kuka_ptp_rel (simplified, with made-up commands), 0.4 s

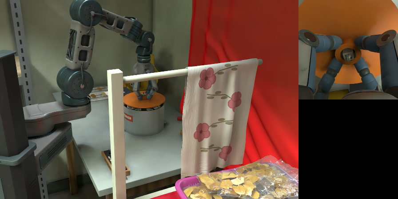R joints 47 -7 7 116 0 58 -110, 425 -329 913, 0 0 -100, 33 94 0, 35, tips 0 -28 156, 27 0 157, 0 26 157, -27 0 156. Torso joints 530. Base. Camera -846 -667 1421, 90 22 -37, 24 -97 1

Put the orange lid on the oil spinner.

PTP_REL {A1 0.04, A2 -0.04, A3 1.64, A4 1.50, A5 0.02, A6 -3.12, A7 -0.03}
GRIP(38.9)
SET_thumb({thumb_x 0.0, thumb_y -22.1, thumb_z 8.9})
SET_index({index_x 34.1, index_y 0.0, index_z 17.0})
SET_middle({middle_x 0.0, middle_y 34.2, middle_z 17.0})
SET_ring({ring_x -31.2, ring_y 0.0, ring_z 15.0})
